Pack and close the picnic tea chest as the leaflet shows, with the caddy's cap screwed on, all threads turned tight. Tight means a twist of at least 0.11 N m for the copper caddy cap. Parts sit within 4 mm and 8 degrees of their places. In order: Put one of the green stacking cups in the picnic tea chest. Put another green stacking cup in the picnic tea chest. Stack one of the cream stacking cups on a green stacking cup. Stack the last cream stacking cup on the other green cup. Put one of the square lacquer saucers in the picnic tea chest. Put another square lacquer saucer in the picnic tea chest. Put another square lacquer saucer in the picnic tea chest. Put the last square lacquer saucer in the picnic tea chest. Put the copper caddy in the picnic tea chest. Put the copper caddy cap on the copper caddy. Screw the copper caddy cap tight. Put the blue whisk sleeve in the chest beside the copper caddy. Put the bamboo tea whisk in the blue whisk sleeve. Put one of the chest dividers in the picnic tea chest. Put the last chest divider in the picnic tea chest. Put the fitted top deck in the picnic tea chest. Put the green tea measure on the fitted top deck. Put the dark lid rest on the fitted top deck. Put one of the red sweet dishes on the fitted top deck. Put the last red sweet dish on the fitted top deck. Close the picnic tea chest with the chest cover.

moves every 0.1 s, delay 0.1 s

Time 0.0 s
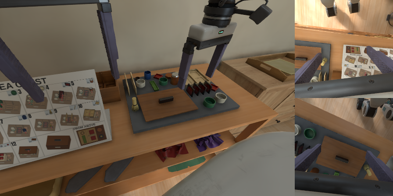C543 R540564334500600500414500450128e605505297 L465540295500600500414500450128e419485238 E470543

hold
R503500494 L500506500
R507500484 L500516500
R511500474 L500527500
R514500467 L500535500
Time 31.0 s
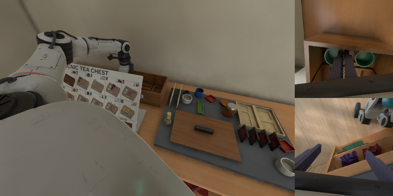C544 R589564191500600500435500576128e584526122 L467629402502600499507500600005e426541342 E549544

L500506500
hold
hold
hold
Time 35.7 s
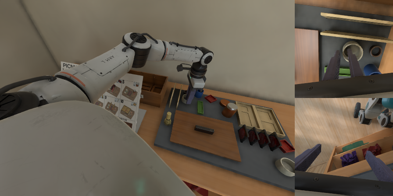C544 R589564191500600500435500576128e584526122 L556626367500600500507500600021e488541339 E549544

hold
hold
L500500500500500500479
hold
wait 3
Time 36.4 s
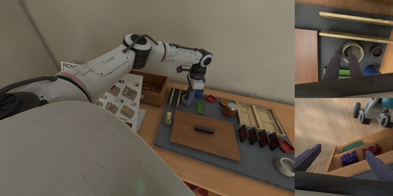C544 R589564191500600500435500576128e584526122 L556627367500600500507500600020e488542339 E549544

hold
hold
hold
L500490500
L500478500
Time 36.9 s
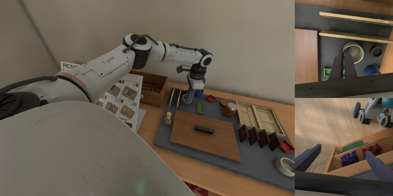C544 R589564191500600500435500576128e584526122 L556627367500600500507500600005e488542339 E549544

L500465500
L498459501
L487458506e486476504
L473462513
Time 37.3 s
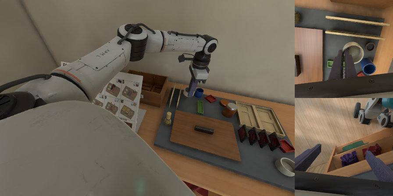C544 R589564191500600500435500576128e584526122 L555611367500600500507500600005e486536340 E549544

L462472519
L456483522
L453492524
L452496524e462497506
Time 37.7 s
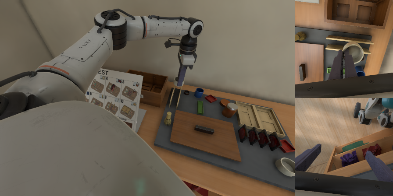C544 R589564191500600500435500576128e584526122 L538600376501600500507500600005e472529344 E549544

L452499524e465498504
L452499524e465501502
L452500524e468504501
L452500525e470503499
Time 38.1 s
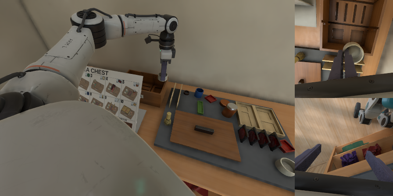C544 R589564191500600500435500576128e584526122 L517600387501600500507500600005e455529346 E549544

L452500525
L452500525
L452501524
L453503524
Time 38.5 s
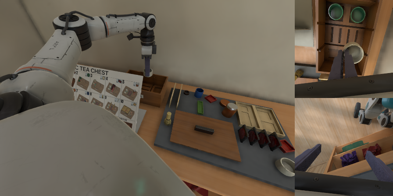C544 R589564191500600500435500576128e584526122 L496600398501600500507500600005e443531346 E549544

L456504523
L461505520
L471507515e494502499
L480508510e497499499
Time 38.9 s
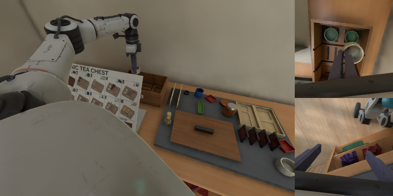C544 R589564191500600500435500576128e584526122 L477602407501600499507500600005e436533345 E549544

L490505505e499499500
L497501502e500500500
Le500501500
hold
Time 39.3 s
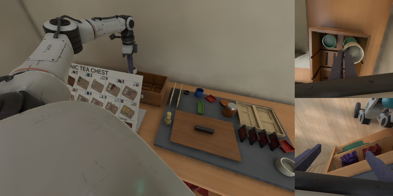C544 R589564191500600500435500576128e584526122 L473604409500600500507500600005e435533344 E549544

hold
L500509500
L500520500
L500528501
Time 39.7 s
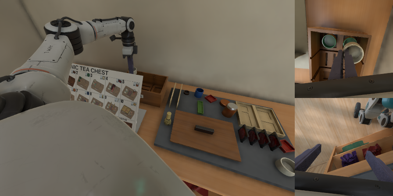C544 R589564191500600500435500576128e584526122 L473607409500600500507500600005e435534345 E549544

L500531501
L501528500
L500522500
L500514500
